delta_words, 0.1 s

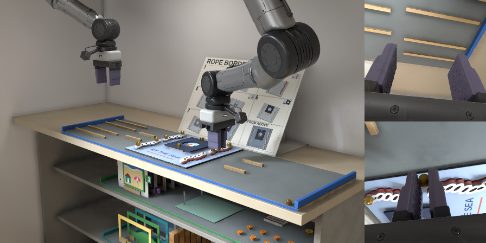R 99 355 1256, 0 100 0, -71 0 -70, 12. L -257 217 1573, 0 100 0, -70 0 71, 67. Base. Camera 415, 0 22 97, 100 0 0

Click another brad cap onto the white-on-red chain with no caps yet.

R left 36 down 3 away 21 close 12 L right 0 tipaway 0 B500500500
